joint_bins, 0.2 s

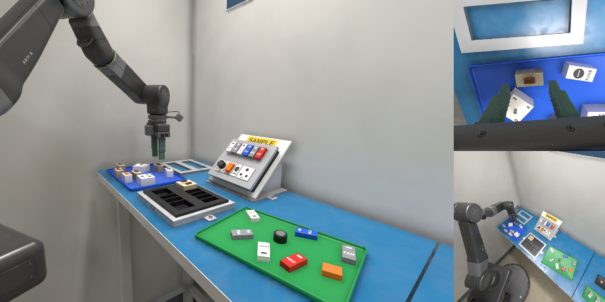R joints -7 47 72 0 61 33, 639 7 69, 0 0 -100, -44 -90 0, 52. Torso joints 453. Camera -59 -587 248, 90 40 -17, 41 -91 4

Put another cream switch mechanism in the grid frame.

128 132 130 128 122 128 121 128
